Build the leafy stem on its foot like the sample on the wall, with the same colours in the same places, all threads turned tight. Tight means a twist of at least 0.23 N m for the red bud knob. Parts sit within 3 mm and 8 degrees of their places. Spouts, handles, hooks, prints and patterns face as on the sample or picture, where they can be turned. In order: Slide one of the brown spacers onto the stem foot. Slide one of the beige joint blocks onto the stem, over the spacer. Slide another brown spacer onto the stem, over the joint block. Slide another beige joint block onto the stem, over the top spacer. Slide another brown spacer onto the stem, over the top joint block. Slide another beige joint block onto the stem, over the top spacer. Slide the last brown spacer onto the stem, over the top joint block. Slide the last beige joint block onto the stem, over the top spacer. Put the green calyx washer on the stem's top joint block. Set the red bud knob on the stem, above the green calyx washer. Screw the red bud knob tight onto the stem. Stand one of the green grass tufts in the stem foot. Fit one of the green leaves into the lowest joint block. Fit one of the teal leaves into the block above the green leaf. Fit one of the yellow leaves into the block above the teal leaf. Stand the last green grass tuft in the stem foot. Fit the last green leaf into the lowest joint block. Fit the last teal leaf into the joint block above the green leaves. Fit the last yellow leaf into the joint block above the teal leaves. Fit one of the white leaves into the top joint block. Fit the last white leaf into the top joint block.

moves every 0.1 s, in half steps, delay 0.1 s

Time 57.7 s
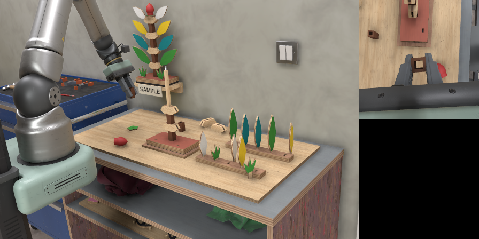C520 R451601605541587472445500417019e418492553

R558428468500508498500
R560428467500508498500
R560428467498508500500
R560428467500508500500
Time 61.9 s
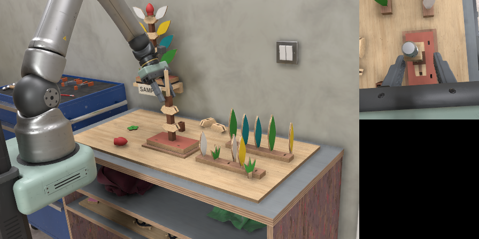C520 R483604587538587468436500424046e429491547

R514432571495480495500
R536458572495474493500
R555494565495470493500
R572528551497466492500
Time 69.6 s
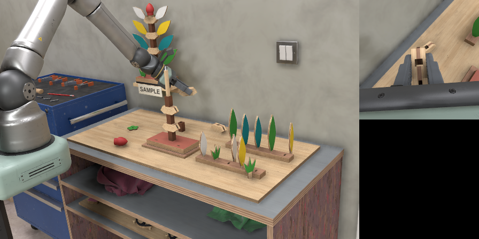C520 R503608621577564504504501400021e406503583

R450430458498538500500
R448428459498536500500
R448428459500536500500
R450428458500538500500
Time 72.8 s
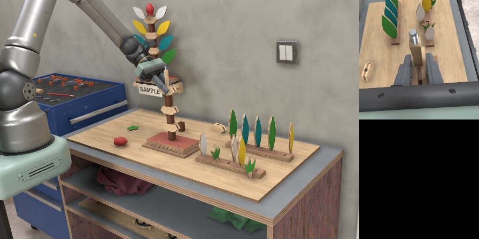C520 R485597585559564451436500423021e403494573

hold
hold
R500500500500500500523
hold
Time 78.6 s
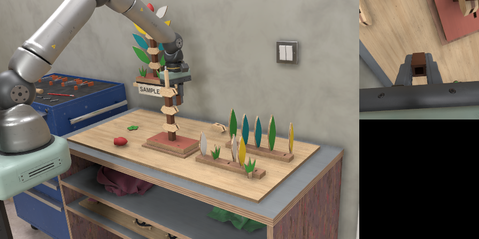C520 R490615617500600501412500452019e435506565

R494422469500536500500
R494422469500536500500
R494424471500536500500
R494426471500536502500
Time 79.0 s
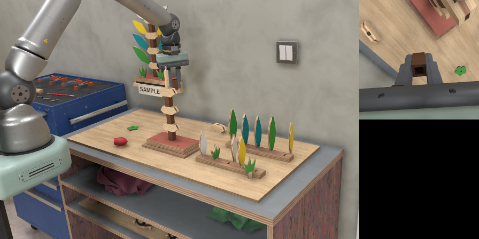C520 R488600611500600500403501475019e427496559

R494432471498536502500
R494436471498536500500
R494440471500536500500
R494446469500536500500
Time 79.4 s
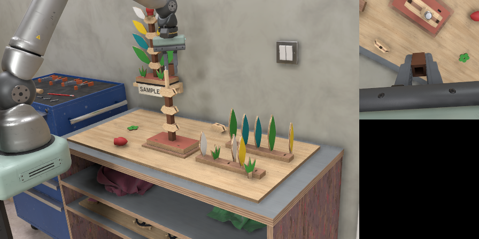C520 R487584604500600500400500503019e420489553

R494452469500538500500
R494456471500538500500
R494464471500536500500
R494472471500536500500
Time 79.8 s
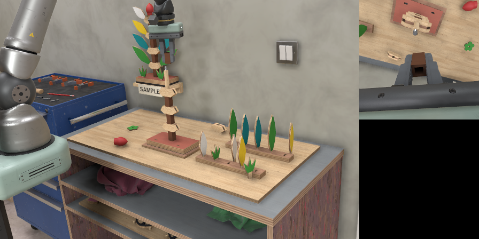C520 R485572596500600500406500535019e414485548

R494478471498534502500
R494484473498532502500
R497492480500526500500
R496496486500518500500
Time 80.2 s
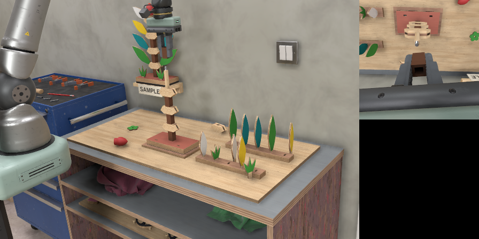C520 R484566590500600500419500558019e410482545

R499500492
R502500498500502500500
hold
R500500500
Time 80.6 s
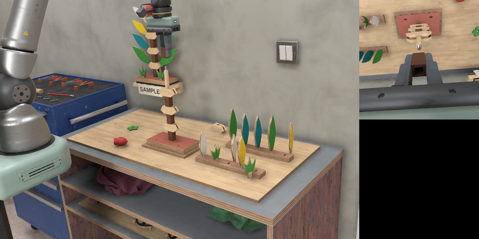C520 R484566588500600500424500565019e409482544

R500502500
R497508496
R495516495500498500500
R495524497
R498530498
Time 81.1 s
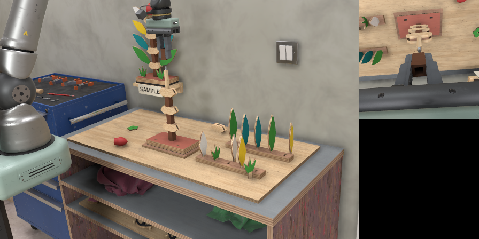C520 R483567587500600500424500565019e409482544

R500534500
R500538498
R500544500
R500548500
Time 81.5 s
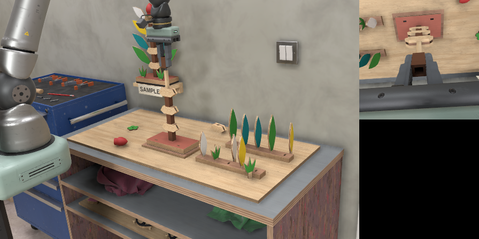C520 R483575587500600500423500564019e411482545

R500558500
R500566500
R500554500
R500536500
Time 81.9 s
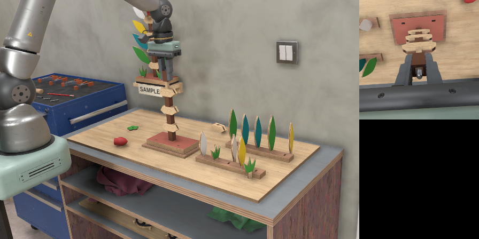C520 R483586587500600500423500564019e415485548

R500516500
hold
R500500500
hold
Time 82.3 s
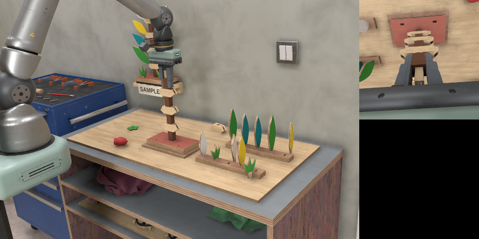C520 R483593587500600500423500564019e416486549

R500500500500500500527
hold
hold
hold
R500496500
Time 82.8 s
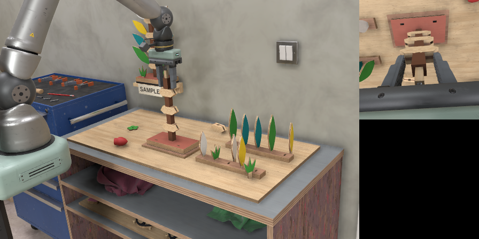C520 R483593587500600500423500564046e416486549

R500480500
R502462500500502500500
R513452506498510500500
R524456513495520505500
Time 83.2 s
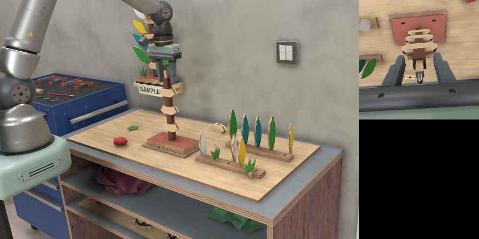C520 R483588587500600500424500565046e415485548

R533476518493528507500
R535496519493534507500
R533508522495534507500
R531512522495532509500
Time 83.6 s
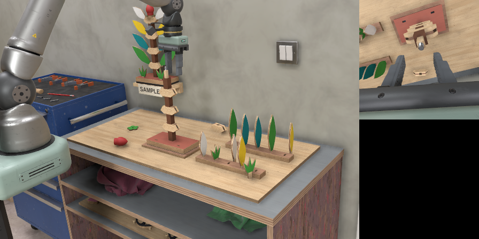C520 R490583591494600496441500581046e419489553

R526516525495534509500
R522522527495534509500
R516528530497534508500
R510534531497534508500
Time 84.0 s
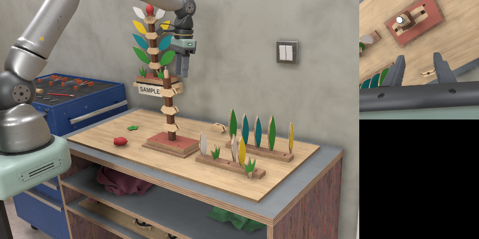C520 R496587597486599495463500593046e427497560

R501544534497532508500
R493554539499532508500e519540536
R482566543499532510500
R474568542499528508500
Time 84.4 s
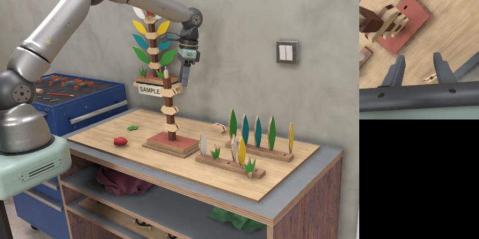C520 R496597605478598497488500599046e433506567

R476556532501518504500
R481538521500510502500
R489518510500506502500
hold
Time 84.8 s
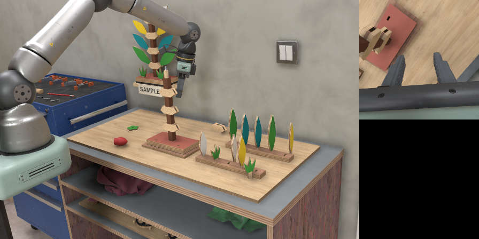C520 R491608611475597500501500600046e434512572

hold
hold
B500499500
R500500500 B500491500
B500478500
